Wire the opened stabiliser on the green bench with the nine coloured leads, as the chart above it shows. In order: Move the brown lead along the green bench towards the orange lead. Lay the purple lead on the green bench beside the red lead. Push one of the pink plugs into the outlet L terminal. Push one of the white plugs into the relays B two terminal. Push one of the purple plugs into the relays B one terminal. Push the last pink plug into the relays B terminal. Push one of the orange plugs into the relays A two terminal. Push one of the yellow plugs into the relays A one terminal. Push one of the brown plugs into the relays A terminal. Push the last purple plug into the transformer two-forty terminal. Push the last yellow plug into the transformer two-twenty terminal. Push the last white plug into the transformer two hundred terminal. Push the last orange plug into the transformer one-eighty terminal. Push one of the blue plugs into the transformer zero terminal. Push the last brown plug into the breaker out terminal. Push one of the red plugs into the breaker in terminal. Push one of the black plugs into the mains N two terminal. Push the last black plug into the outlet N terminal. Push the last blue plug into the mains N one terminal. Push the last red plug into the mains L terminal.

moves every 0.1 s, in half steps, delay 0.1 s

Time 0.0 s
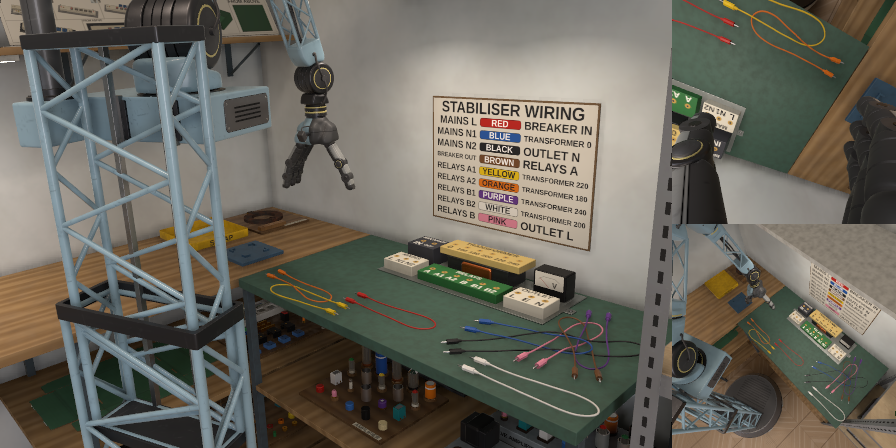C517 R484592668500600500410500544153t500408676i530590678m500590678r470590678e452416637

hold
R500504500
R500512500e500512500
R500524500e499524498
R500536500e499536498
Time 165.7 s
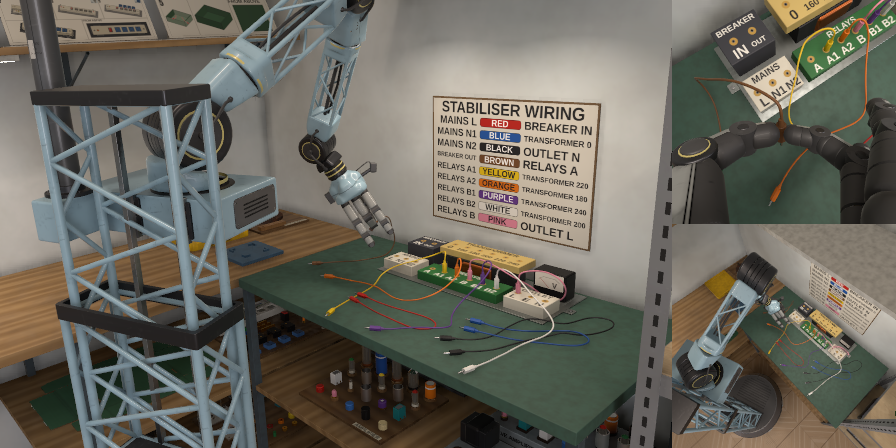C517 R523625665557582504507499400004t500483659i530599675m500510660r470599675e509469608

R585508470505520438500e487582581
R584522471502520438500
R585536473499520440500
R579556475499516453500
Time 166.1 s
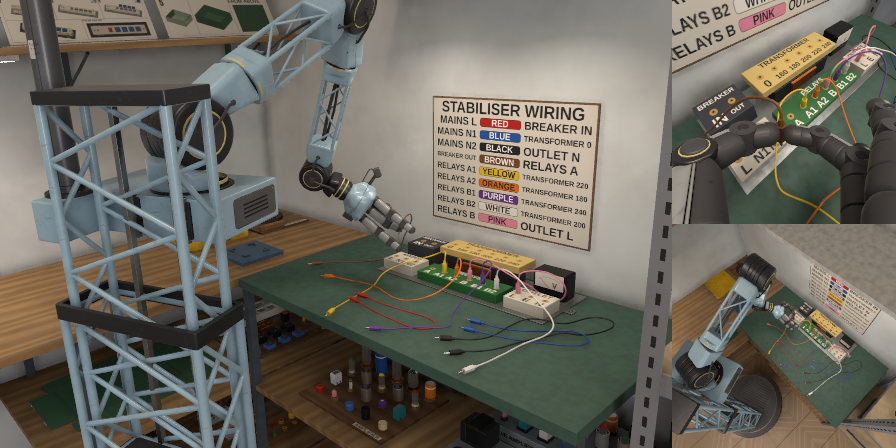C517 R541625659585553497494504400004t500483659i530599675m500510660r470599675e507482622

R573574480498510468500
R557578482499506483500
R537570489
R519548495
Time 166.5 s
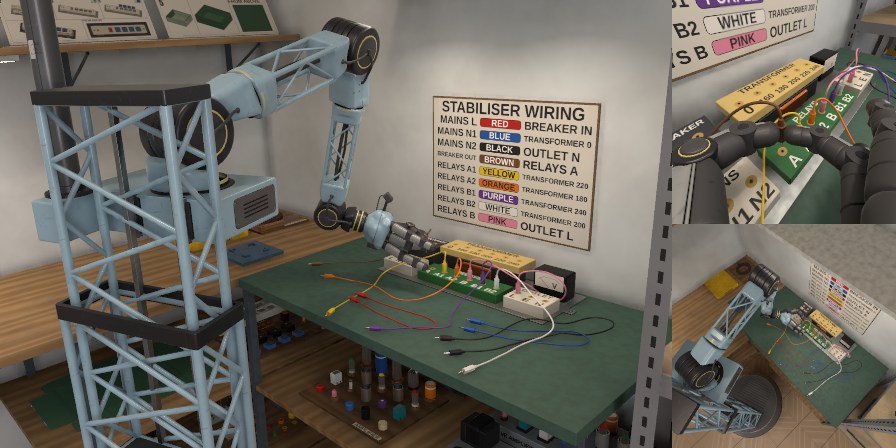C517 R557638654594532489487506401004t500483659i530599675m500510660r470599675e508506632

hold
R502506499
Rt500517488m500476484r500500499
hold
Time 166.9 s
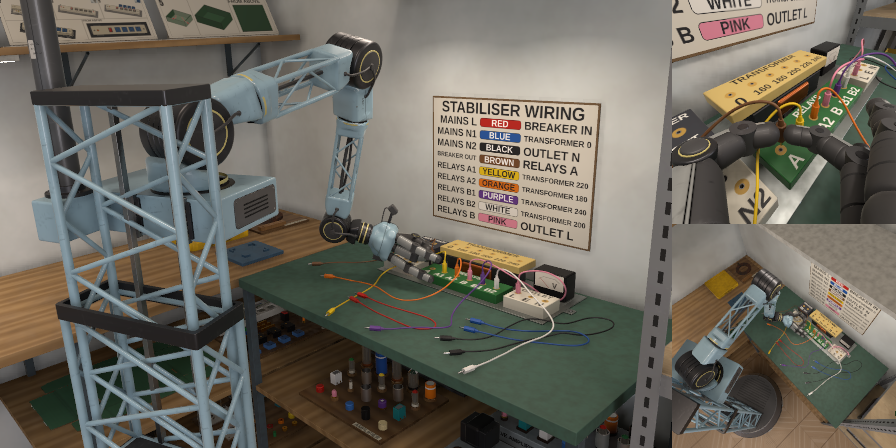C517 R559645654594531489487506401004t500483659i530599675m500510660r470599675e509512633

R500502500r500499500
R503506500499500498500r500496501
R504512502498500497500
R501514502
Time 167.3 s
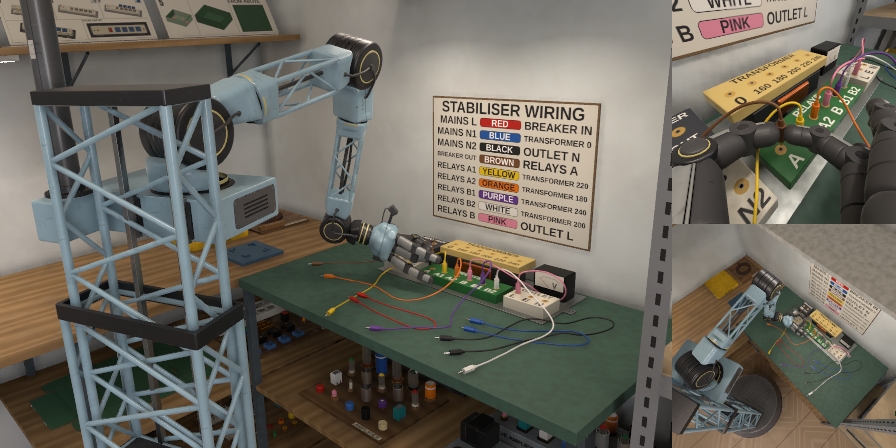C517 R560645654595530489487505401004t500483659i530599675m500510660r470596676e509514633

R498514501
R499514498
R500516500
R500516500t500518489m500475483
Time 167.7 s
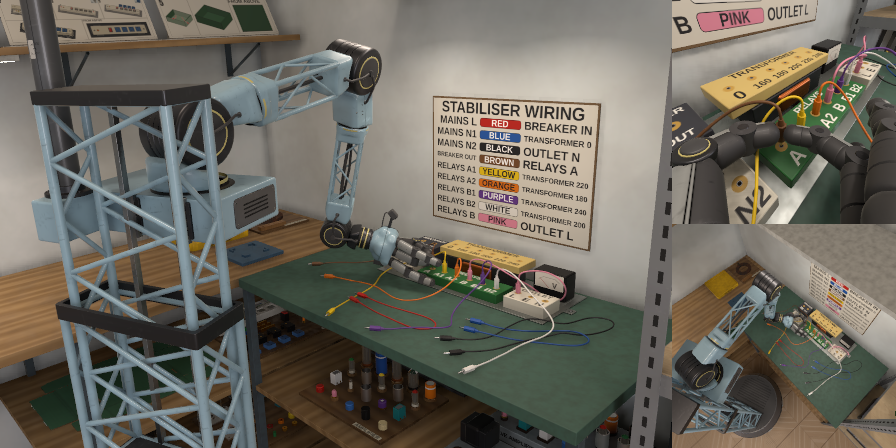C517 R560648654595529489487505401004t500483659i530599675m500510660r470594676e509516634

R500512500
hold
hold
Rm500474482
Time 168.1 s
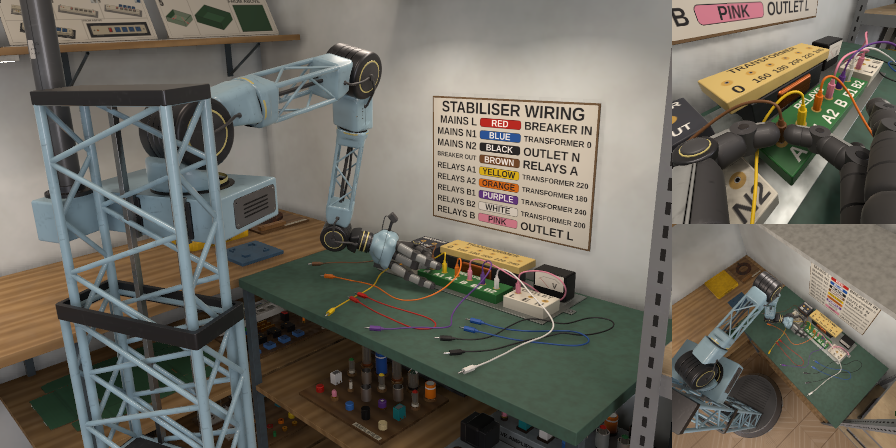C517 R560650654595529489487505401003t500483659i530599675m500510660r470594676e509518635

Rt500516490i500503498m500478485r500504499
R502500499498500501500t500508494i500512492m500490492r500516492
R503498500498500504500t500499497i500516490m500504498r500527484
R507498500495500506500t500496499i500520486m500508500r500521487
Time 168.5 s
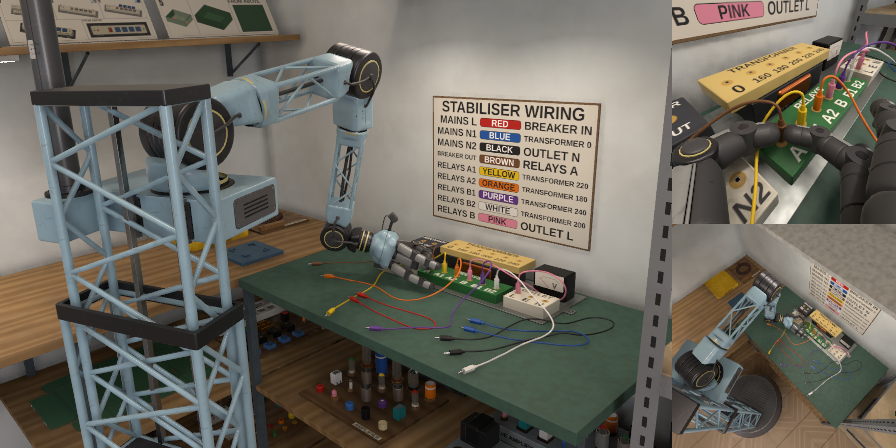C517 R560650654595530489487504401004t500483659i530606671m500510660r470604672e509518635

R510498500490500510500i500515488m500509500r500515489
R513498500490500513500t500496500i500510492r500507494
R508498501493500510500t500497500m500502500
Rt500499500
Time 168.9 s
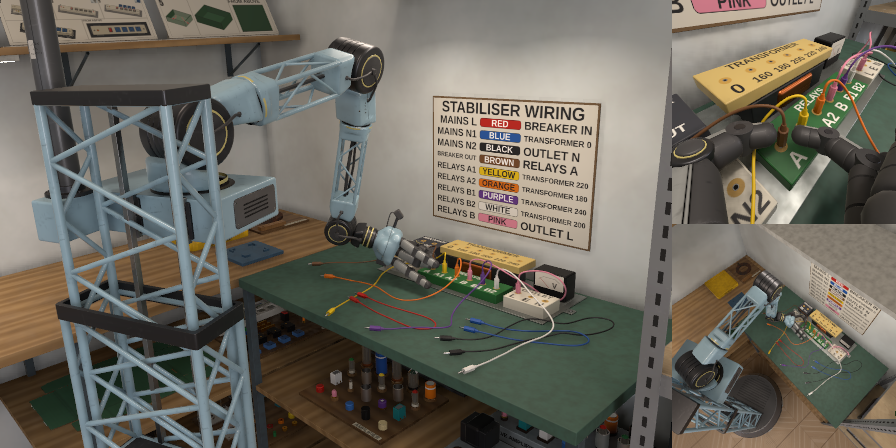C517 R562650654592536486487497401016t500479658i530625657m500519660r470624658e511514632

R500500500
Rt500501500
Rt500502500m500499500
Rt500505500m500496500
